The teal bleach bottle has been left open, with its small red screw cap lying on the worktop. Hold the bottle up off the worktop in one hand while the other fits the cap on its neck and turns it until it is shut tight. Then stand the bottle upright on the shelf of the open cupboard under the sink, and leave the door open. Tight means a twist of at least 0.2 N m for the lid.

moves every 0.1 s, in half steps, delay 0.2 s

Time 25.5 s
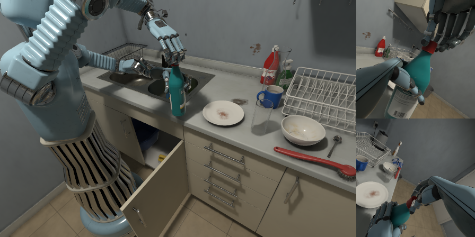C539 R492568435499600498560499420032t516565627i525614628m506614628r489606623l472608606e439506400 L492599431511542410401508491067t516457628i524374628m506373628r489371623l472371607e401606522

Rt500489501i500511500m500511500r500514500l501513499
Ri500508500m500507500r500513500
Rt500495500i500502499m500503499l500509500
R500500500500498500500t501500500l500505501
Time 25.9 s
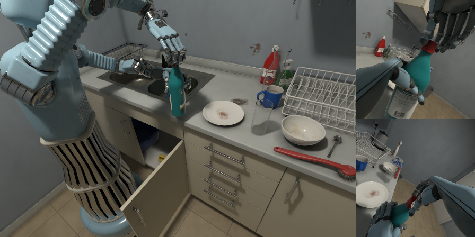C539 R492568435499600498560499420049t516557628i525623628m506622628r489617623l472619606e439506400 L492599431511542410401508491067t516457628i524374628m506373628r489371623l472372607e401606522

R499500499500480500500t500502500i500498500m500499500
R497498497500458500500
R497496497501436501500e490464421
R496498496501420501500
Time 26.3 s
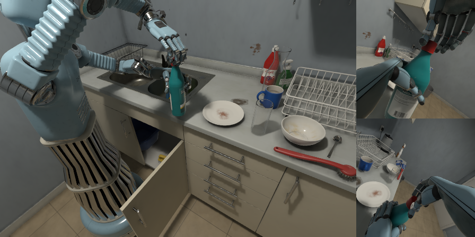C539 R492568435499600498569499427051t516555628i525622627m506623627r489623623l472626606e439504397 L492599431511542410401507491067t516457628i524374628m506373628r489371623l472372607e401606522

R496498496501412501500
R496498496503412503500
R497498494503412503500
R498498496501412501500e497532370
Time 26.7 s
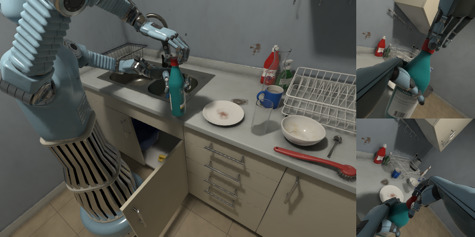C539 R491568434499600498598501481050t516556628i525622627m506622627r489623623l473626606e437499376 L492599431511542410401508491067t516457628i524374628m506373628r489371623l472372607e401606522

R498498496501412501500 Lt500487500i500513500r499503499l502503501
R500500497502414504500
R504500496503430503500
R504498496503448500500
